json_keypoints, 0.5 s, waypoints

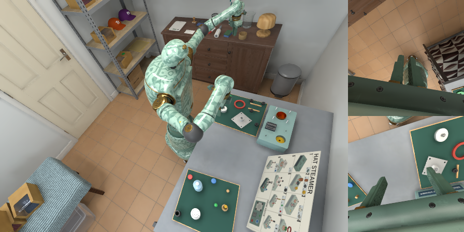R 402 -143 253, 0 0 -100, 21 98 0, 82. L 364 659 233, -1 0 -100, 62 -78 -1, 11. Base. Camera 468 -729 1072, -33 47 -81, 93 32 -19
{"right": {"points": [402.1, -142.2, 373.4, 391.1, -192.6, 253.6, 412.4, -92.8, 253.2]}, "left": {"points": [365.5, 658.9, 353.1, 373.9, 647.4, 232.9, 354.8, 671.5, 233.2]}, "base": [0.0, 0.0, 0.000]}

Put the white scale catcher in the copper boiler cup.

{"right": {"points": [399.0, -80.6, 326.4, 375.9, -114.4, 206.6, 420.1, -46.5, 206.3]}, "left": {"points": [365.2, 658.8, 353.2, 373.7, 647.3, 233.1, 354.5, 671.4, 233.4]}, "base": [-0.1, 0.1, 0.000]}
